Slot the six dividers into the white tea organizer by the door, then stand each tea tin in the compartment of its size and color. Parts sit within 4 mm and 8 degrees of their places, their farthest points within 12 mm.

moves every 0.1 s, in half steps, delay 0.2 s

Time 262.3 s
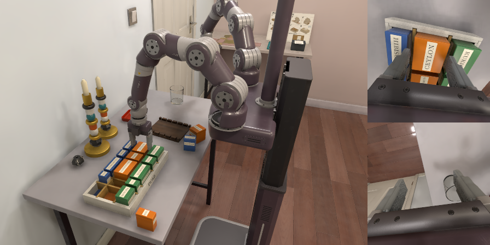C532 R533647648500600500464500407094e551549594 L452685493501600500594499466072e477564479

L555466518500542496500
L598470536501576493500
L625480545499596489500
L631492546498600488500
L627498544497598486500
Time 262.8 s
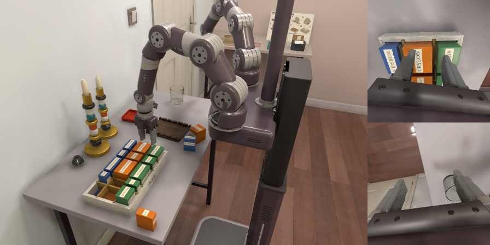C532 R533647648500600500464500407094e551549594 L466678498504600499574496433052e487556485

L622500542497594486500
L622500542504592482500
L617502542513586477500
L588510533515564476500
L552518518511536483500
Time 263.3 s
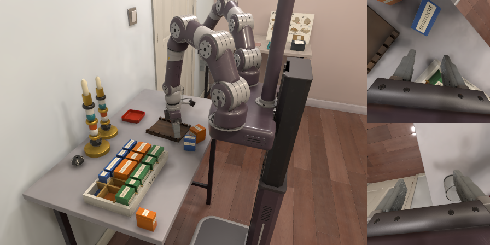C532 R533647648500600500464500407094e551549594 L498678510512599491498492400052e504555498

L523514506506516490500
hold
hold
hold
L504510498502490499500
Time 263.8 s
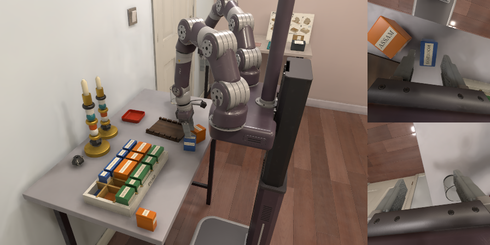C532 R533647648500600500464500407094e551549594 L507681513520598494473499404052e506558500

L505524497502484499500
L504532495500486500500
L501534497500492500500
L501532497
L502528499
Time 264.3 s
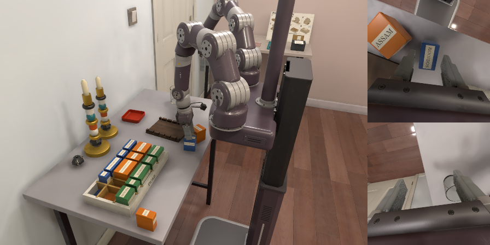C532 R533647648500600500464500407094e551549594 L508686513521598496481500402052e504563501

L503516496
hold
hold
hold
L501500497500500500460
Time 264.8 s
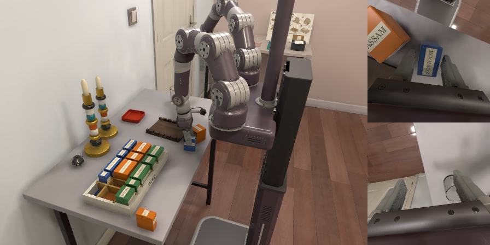C532 R534647648500600500464500407094e551549594 L508691513521598496482500402052e504567502

L501500497500500500460
L501498497500500500460
L501498497500500500490
L501498497500500500490
L501498497500500500490
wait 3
